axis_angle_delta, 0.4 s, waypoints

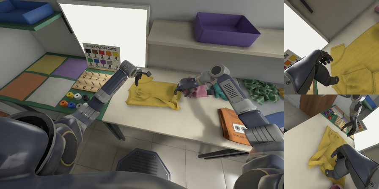R 529 -156 863, 0 0 -100, 7 100 0, 29, tips 15 16 125, 15 78 125, 7 43 74, -10 40 66, -21 39 60. L 599 142 854, 0 0 -100, -100 5 0, 56, tips 15 -11 124, 21 -82 125, 4 -82 125, -13 -83 121, -27 -85 110. Base. Head 11 55. Camera 105 14 1411, 56 11 -82, 20 -98 0

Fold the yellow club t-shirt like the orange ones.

right position: -0.5 -0.4 -0.2; rotation: 0.00 0.01 -1.00 13.0; gripper: 2.9; thumb: 0.0 0.0 0.0; index: 0.0 0.0 0.0; middle: -0.1 0.0 -0.1; ring: 0.0 0.0 0.0; little: 0.0 0.0 0.0
left position: 0.2 -3.0 -0.1; rotation: 0.01 0.02 -1.00 7.5; gripper: 5.0; thumb: 0.0 -0.6 0.0; index: 0.0 0.4 0.0; middle: 0.0 0.2 0.0; ring: 0.0 0.2 0.0; little: 0.0 0.0 0.0
base: 0.0 0.0 0.0
